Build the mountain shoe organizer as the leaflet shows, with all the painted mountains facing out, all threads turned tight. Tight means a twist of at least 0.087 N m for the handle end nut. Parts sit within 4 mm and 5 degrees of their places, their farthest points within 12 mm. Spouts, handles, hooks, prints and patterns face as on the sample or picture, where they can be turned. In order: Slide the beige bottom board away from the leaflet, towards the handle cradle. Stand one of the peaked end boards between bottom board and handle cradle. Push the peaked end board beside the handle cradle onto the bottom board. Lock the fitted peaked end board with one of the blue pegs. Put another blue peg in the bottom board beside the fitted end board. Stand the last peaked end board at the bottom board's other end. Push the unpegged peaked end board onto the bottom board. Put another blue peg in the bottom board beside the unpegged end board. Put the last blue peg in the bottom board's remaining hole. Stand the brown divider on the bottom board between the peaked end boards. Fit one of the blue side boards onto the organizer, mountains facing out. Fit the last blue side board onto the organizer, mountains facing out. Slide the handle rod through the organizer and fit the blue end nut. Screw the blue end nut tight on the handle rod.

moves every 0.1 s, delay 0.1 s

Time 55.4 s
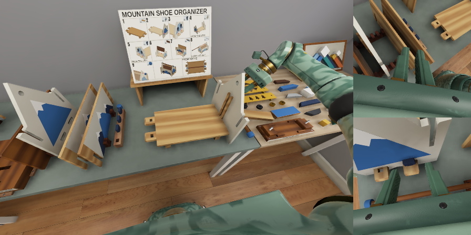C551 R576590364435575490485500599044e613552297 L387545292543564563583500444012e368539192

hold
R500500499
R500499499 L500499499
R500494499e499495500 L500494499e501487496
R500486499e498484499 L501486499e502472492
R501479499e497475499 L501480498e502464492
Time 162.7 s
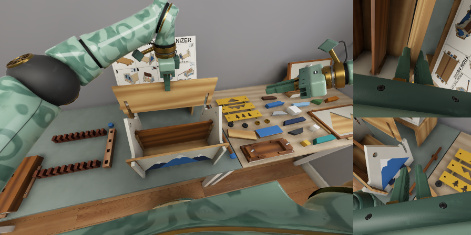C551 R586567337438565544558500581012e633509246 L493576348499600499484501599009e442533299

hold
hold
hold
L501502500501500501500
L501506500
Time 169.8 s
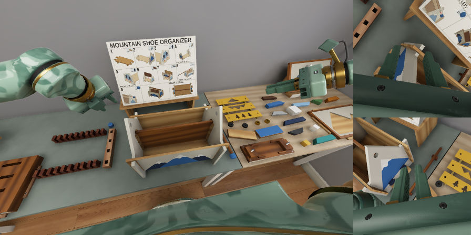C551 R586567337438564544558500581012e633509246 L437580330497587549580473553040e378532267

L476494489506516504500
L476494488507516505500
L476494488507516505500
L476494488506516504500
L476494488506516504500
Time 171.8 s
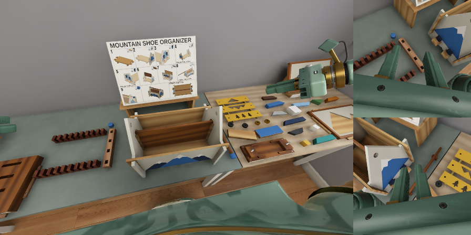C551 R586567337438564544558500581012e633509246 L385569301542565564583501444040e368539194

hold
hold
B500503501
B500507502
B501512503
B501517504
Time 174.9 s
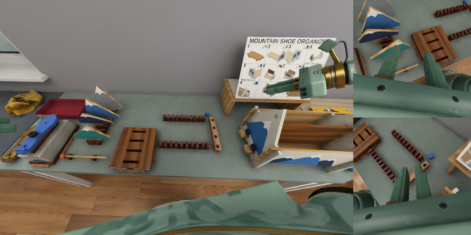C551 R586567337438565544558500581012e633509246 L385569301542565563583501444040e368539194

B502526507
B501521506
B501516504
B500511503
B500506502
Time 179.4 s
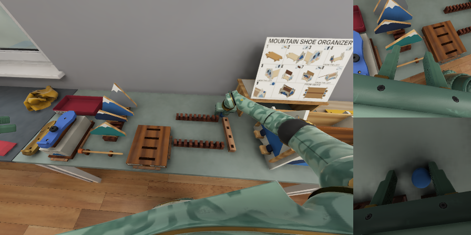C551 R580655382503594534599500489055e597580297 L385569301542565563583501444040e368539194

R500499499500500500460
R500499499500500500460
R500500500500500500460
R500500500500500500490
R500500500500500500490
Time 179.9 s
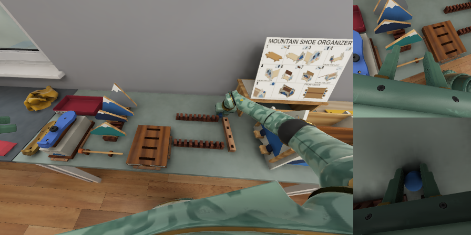C551 R579655382503594534599500489027e597580297 L385569301542565563583501444040e368539194

R500500500500500500490
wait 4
R501490499 L516501512499497500493
R501480497 L533502524497493500500
R501471496500499500500 L541501528497492500500
R500465493500498501500 L541501528497492500500
R501460487503493502500 L540502528497492500500
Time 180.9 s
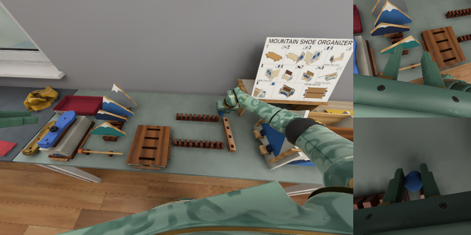C551 R580647380503594534599500490027e602577296 L396570309537567564587499451033e365538202

R502459481505489503500 L540502528498492500500
R502459477506486504500 L541501528498491500500
R503458476507485504500 L541501528497491500500
R503458476507484504500 L540501528497492500500e506492558
R502459476506484504500 L540501528497492500500
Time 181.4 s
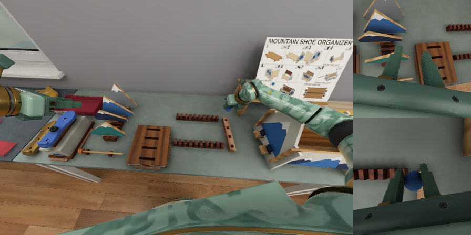C551 R580624371492590544599504510027e620566284 L419571325526571566594497465033e363536230

R502458475507484504500 L540501528498491500500
R502458475507484504500 L540502528498491500500
R502458475507484505500 L540501528497492500500
R503458476507484505500 L540501527497492500500
R504458475507484504500 L540502527497491500500
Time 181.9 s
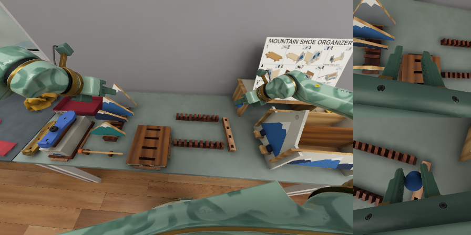C551 R581602357472582550591507540027e634547268 L441572341516574565598496481033e375532262

R504457474507484504500 L539502528497491500500e542491546
R504458475507484504500 L539502528497492500500e543492540
R505459476508484505500 L539501527498492501500e546495536
R505463479508484505500 L538501526498492501500e547496531
R506469482507485504500 L535501524497493500500e545497525
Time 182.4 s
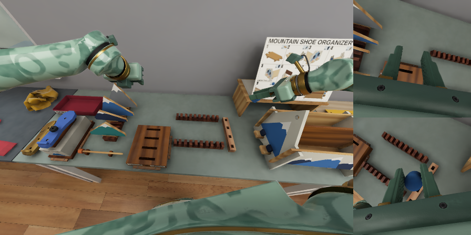C551 R583579343452573549575505566027e637523251 L464573357505578563600496497033e399529286

R506477487506487504500 L525501517498495500500e533499516
R504483491506489503500 L515501510499497500500e521500509
R501490495504493502500 L506501505e510499504
hold
R500499500500500500500
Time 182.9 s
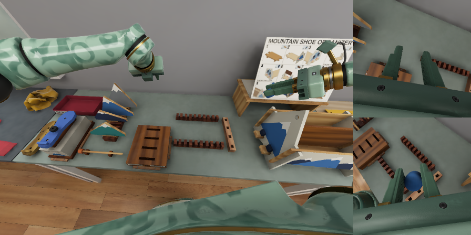C551 R585568336438564545559500581027e637521243 L476574365499580560600497506033e415527294

hold
hold
hold
L499499500
R500500499
L499499499
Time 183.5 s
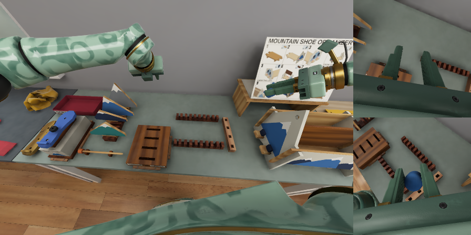C551 R585568336438564545559500581027e637521243 L476574365499580560600497505033e415527294

hold
hold
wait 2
B500498499
B499495498
B499492497
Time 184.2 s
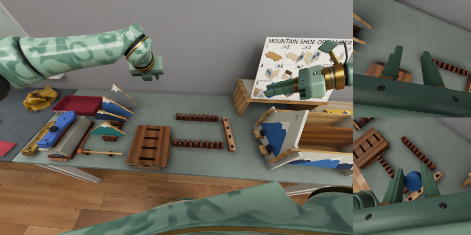C551 R585567336438564545559500581027e637521243 L476574365499580560600497505033e415527294

B498489496
L500500500 B498486495
B498484494
B497481492
B496479491
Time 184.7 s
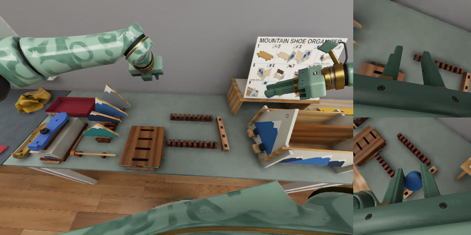C551 R585568336438564545559500581027e636521243 L476574365499580560600497505033e413527294

B496477491
B496474490
B496471489
B496469488
B495467487
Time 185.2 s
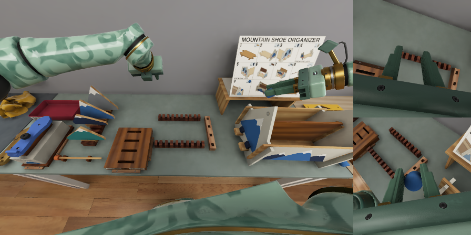C551 R585568336438564545559500581027e635521243 L476574365499580560600497505033e413527293

B494466487
B494464486
B494462485
B494460484
B494458484
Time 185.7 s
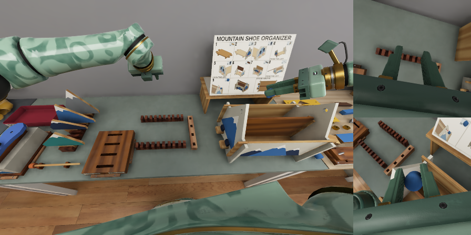C551 R585568336438564545559500581027e635521243 L476574365499580560600497505033e412527293

B493457483
B493456483
B493455483
B493454482
B492453481
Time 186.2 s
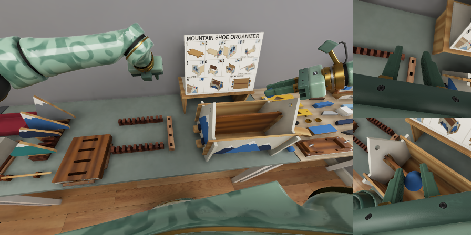C551 R585568336438564545559500581027e634521243 L476574365499580560600497505033e411527293

B492452481
B492452481
B492451481
B492451481
B492452481
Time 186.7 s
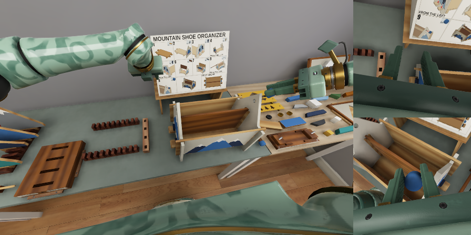C551 R585568336438564545559500581027e634521243 L476574365499580560600497505033e411527293

B493452481
B493452482
B492452482
B492452482
B493453482
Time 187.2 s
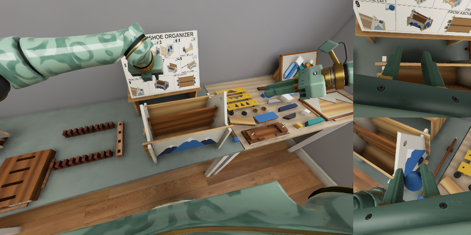C551 R585568336438564545559500581027e634521243 L476574365499580560600497505033e411527293

B493455482
B493456482
B493456483
B493458484
B493459484
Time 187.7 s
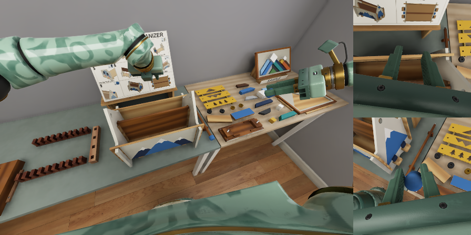C551 R585568336438564545559500581027e634521243 L476574365499580560600497505033e412527293

B494461484
B494463485
B494464486
B495466487
B495469488
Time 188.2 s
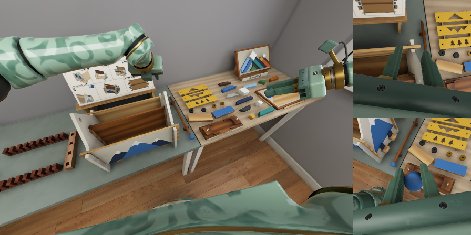C551 R585568336438564545559500581027e635521243 L476574365499580560600497505033e412527293

B496471489
B496473490
B496475490
B496478491
B497480492
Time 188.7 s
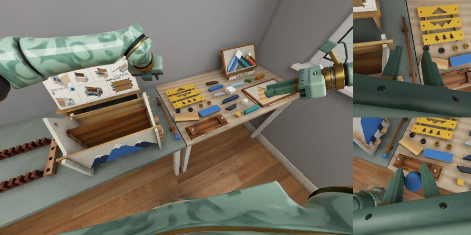C551 R585568336438564545559500581027e635521243 L476574365499580560600497505033e413527294

B498483493
B498485494
B498488496
B499491497
B499493497
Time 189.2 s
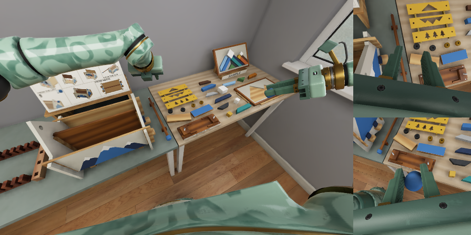C551 R585568336438564545559500581027e636521243 L476574365499580560600497505033e414527294

hold
hold
hold
hold
hold
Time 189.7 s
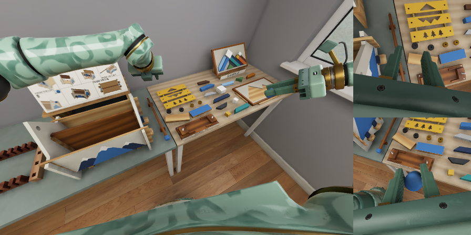C551 R585568336438564545559500581027e637521243 L476574365499580560600497505033e415527294

hold
L500511499499498500500
L499524499499496500500
L499537499498494500500
L499547498497493500500
